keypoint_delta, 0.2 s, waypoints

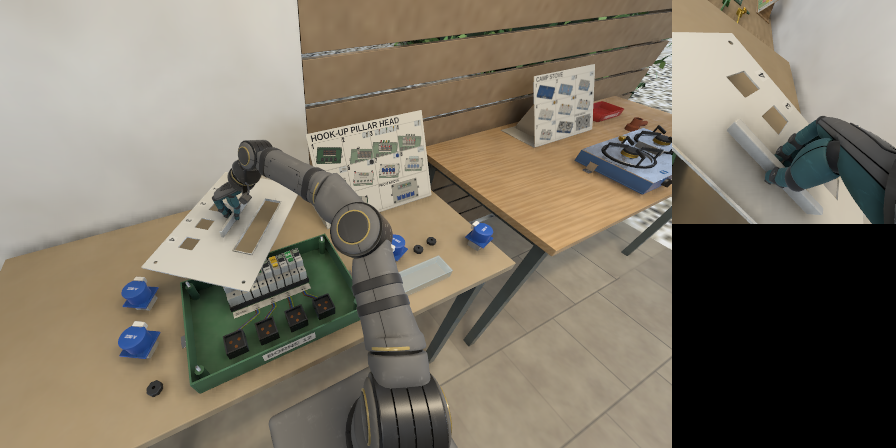R -279 518 557, 1 100 0, -98 1 19, 3, tips 13 27 106, 18 43 105, 3 43 104. Base. Camera 663, 0 70 71, 100 0 0

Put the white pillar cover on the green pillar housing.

R505497484499500505507500495t500514496i499492496m501495497 B500500500
